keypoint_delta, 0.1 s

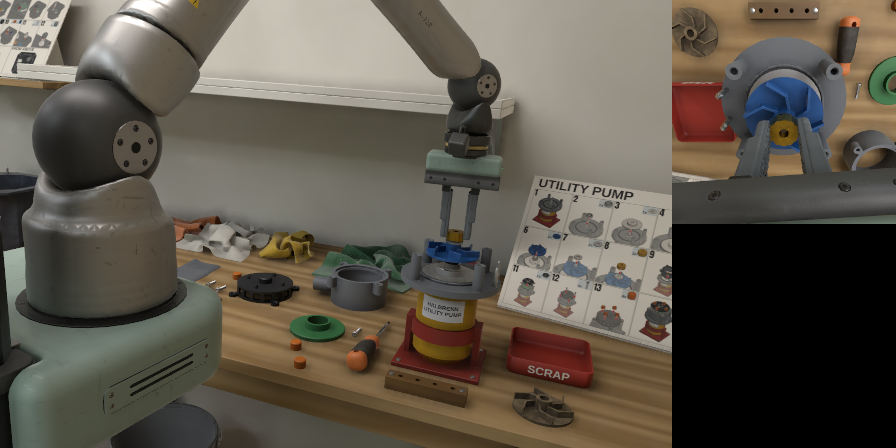R 205 222 868, 0 100 1, -96 0 27, 24. Base. Camera 448, 2 25 97, 100 -7 0

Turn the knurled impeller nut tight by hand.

R500500500509500491491500508 B500500500
